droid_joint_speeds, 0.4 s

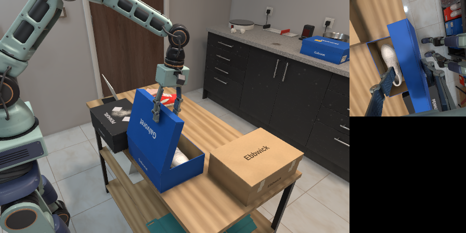R joints 2 37 -28 87 13 68 59, 496 -195 276, -16 0 -99, -99 1 16, 68. Torso joints 453. Base. Camera 81 -853 762, 48 70 -53, 83 -56 2

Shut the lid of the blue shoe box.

[0.02, 0.84, 0.13, -1.08, 0.06, 0.56, 0.33, 0.15, 0.000, 0.000, 0.000, 0.000]
